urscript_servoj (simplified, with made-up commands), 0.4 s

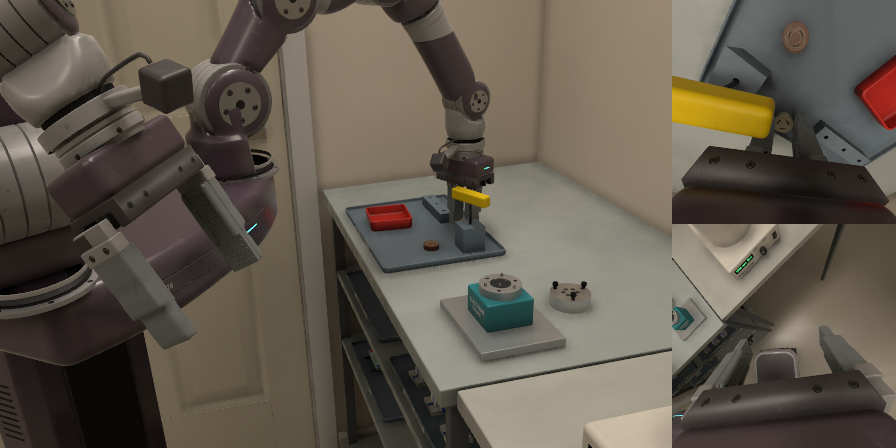R joints 27 -19 7 144 39 30 118, 322 -243 280, 47 11 -87, 8 -99 -8, 94. L joints 52 36 35 78 0 32 11, 319 524 31, -1 -1 -100, -90 44 0, 27. Torso joints 697. Base. Camera 601 -594 503, -41 83 -38, 91 41 -7
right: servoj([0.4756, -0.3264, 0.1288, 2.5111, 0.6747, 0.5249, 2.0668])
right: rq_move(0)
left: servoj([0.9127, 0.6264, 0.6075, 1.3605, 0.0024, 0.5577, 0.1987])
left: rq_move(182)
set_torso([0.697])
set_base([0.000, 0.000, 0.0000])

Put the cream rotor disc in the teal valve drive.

left: servoj([0.9128, 0.5789, 0.5915, 1.3833, 0.0023, 0.6010, 0.1987])
left: rq_move(207)
set_base([0.000, 0.000, -0.0001])
